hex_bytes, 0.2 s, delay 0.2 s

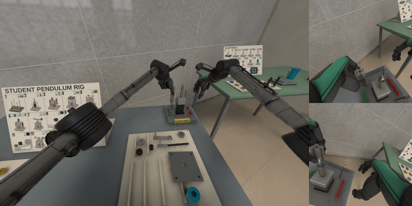R 251 312 539, -18 98 1, 7 0 100, 59, tips 15 10 124, 24 84 126, 6 83 125, -10 40 66, -21 39 60. L 99 302 550, 38 92 2, 7 -1 -100, 7, tips 15 -31 125, 16 -60 125, 7 -45 62, -11 -43 56, -22 -42 51. Base. Head 6 21. Camera 1210, -1 57 82, 100 3 0

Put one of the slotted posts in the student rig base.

80080080080080080063F8008008008008008008008008008008008008008008007CF802871800800800FFF800800800800800800800800800800800800800800800800800800800800
